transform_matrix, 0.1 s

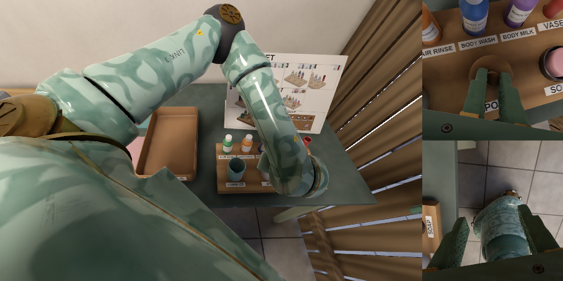R 447 -263 1009, -2 0 -100, -47 -88 1, 59. L 413 40 919, 52 16 -84, 30 -95 0, 15. Base. Head 42 55. Camera 124 48 1350, 43 39 -82, 67 -74 0
right matrix: 0.881 -0.472 -0.016 0.447 -0.472 -0.881 -0.004 -0.263 -0.012 0.011 -1.000 1.009; gripper: 0.059
left matrix: 0.800 0.300 0.519 0.413 0.254 -0.954 0.159 0.040 0.543 0.004 -0.840 0.919; gripper: 0.015
base: 0.000 0.000 0.000
head: 0.731 0.955

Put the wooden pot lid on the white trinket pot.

right matrix: 0.881 -0.472 -0.017 0.448 -0.472 -0.882 -0.005 -0.263 -0.013 0.012 -1.000 1.009
left matrix: 0.803 0.300 0.515 0.415 0.255 -0.954 0.159 0.041 0.539 0.004 -0.842 0.915; gripper: 0.011
